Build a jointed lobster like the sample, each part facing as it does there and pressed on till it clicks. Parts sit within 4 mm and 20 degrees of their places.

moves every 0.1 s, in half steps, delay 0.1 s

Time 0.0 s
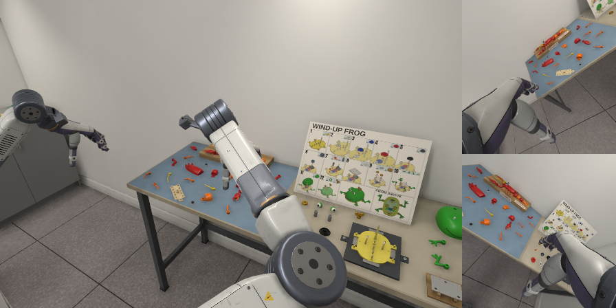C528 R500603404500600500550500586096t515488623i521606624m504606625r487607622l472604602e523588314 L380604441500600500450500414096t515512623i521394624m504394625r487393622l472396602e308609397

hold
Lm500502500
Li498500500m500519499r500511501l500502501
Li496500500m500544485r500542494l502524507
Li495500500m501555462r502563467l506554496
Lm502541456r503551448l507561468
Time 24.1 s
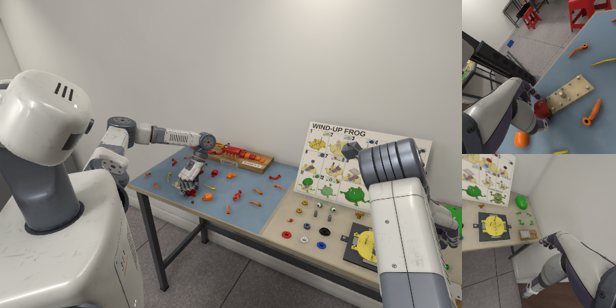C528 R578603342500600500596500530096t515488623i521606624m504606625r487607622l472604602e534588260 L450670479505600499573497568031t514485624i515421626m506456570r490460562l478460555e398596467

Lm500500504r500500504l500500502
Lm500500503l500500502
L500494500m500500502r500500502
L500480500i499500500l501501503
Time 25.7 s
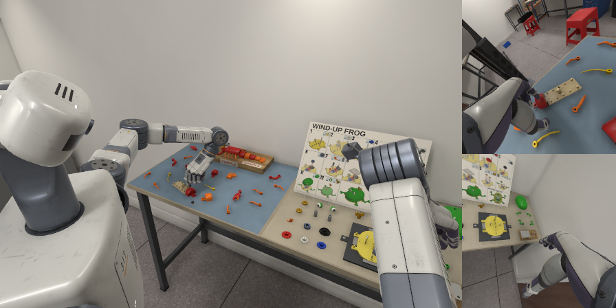C528 R578603341500600500596500530096t515488623i521606624m504606625r487607622l472604602e534588260 L456663486489599512573500569031t515485624i515422625m506456574r490459566l479461559e409599469

L499506498
L499512498
L499518498
L500520500
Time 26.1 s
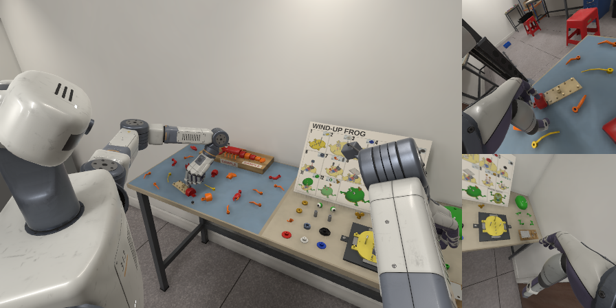C528 R578603341500600500596500530096t515488623i521606624m504606625r487607622l472604602e534588260 L455665485489599512573500569030t515485624i515422625m506456574r490459566l479461559e409600469

L500518500
Li500499501
hold
L501516504
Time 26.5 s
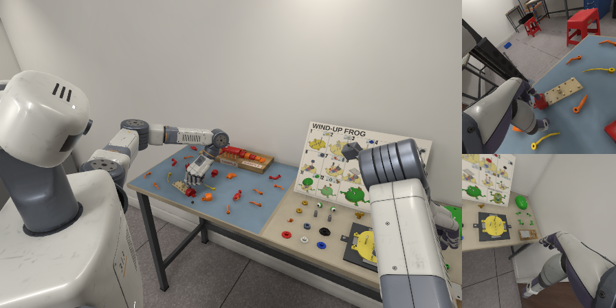C528 R578603341500600500596500530096t515488623i521606624m504606625r487607622l472604602e534588260 L455665485488599511573501569030t515485624i515424625m506456574r490459566l479461559e409600469

hold
L501510504i500497501
L501500504
L501490504i500497501
L501480502501500498500i500497501
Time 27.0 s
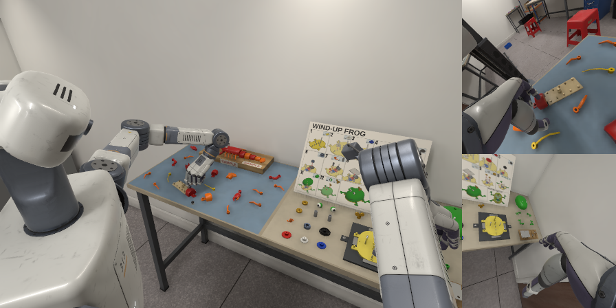C528 R578603341500600500596500530096t515488623i521606624m504606625r487607622l472604602e534588260 L456664485488599511573501569031t515485624i515422625m506456574r490459566l479461559e409600469

L505476494499490496500e494486502
L515480487499472496500i500501500
L527490480496450495500
L538496472495430491500i500501499
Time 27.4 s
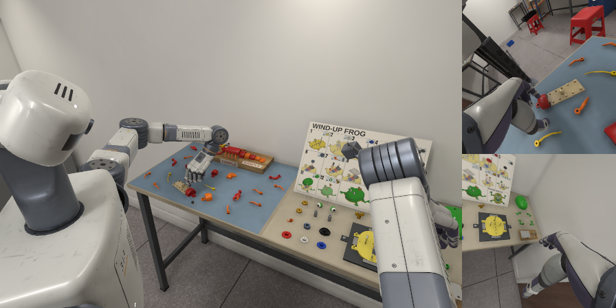C528 R578602341500600500596500530096t515488623i521606624m504606625r487607622l472604602e534588260 L457661484489599509565500576031t515485624i515420626m506456574r490459566l479461559e409598469

L544500466495418489500
L545500462496410487500
L543502462496414487500
L540506465498420486500
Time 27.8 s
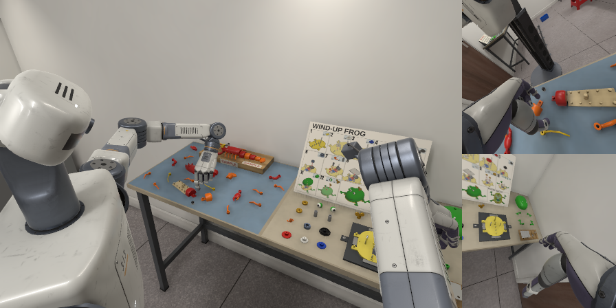C528 R578603342500600500596500530096t515488623i521606624m504606625r487607622l472604602e534588260 L465661477493600502517500598031t515485624i515421625m506456574r490459566l479461559e404597468

L533512472499434490500
L527516478502448491500
L516514485500466494500
L508508491
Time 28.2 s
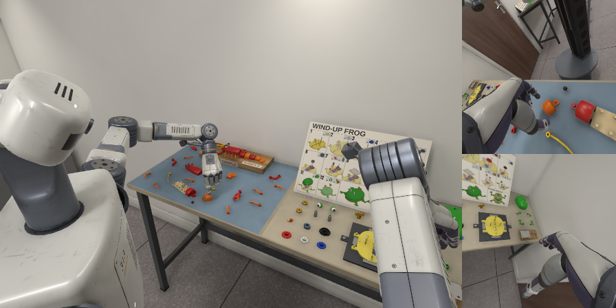C528 R578603342500600500596500530096t515488623i521606624m504606625r487607622l472604602e534588260 L472663471499600500475500597031t515485624i515421625m506456574r490459566l479461559e398596467

hold
hold
L501502502500500500500
hold
L500502500
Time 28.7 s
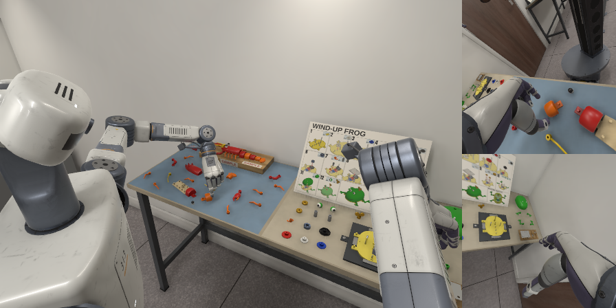C528 R578603342500600500596500530096t515488623i521606624m504606625r487607622l472604602e534588260 L472663471500600500473500596031t515485624i515421625m506456574r490459566l479461559e397595467

L493512498502498499500
L487522498502496499500
L485528498
L491528496500498500500
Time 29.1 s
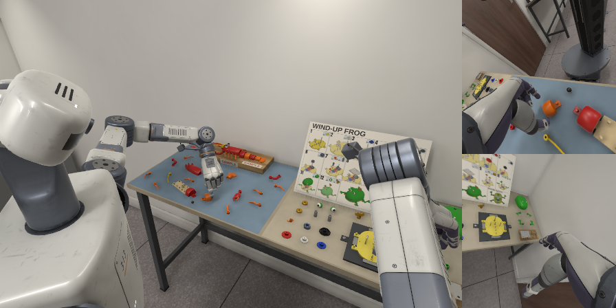C528 R578603342500600500596500530096t515488623i521606624m504606625r487607622l472604602e534588260 L471667471500600500471500596031t515485624i515421625m506456574r490459566l479461559e396595467

L495524497
L498520499
L500510500
hold
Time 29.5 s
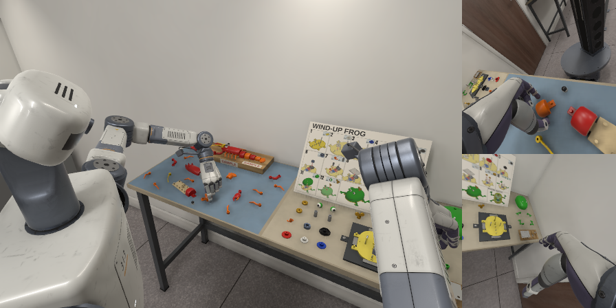C528 R578603342500600500596500530096t515488623i521606624m504606625r487607622l472604602e534588260 L470671471500600500471500596031t515485624i515421625m506456574r490459566l479461559e396595467

hold
L501500502t501495500i500505500
hold
Li500505500
Lt500496500i500504500
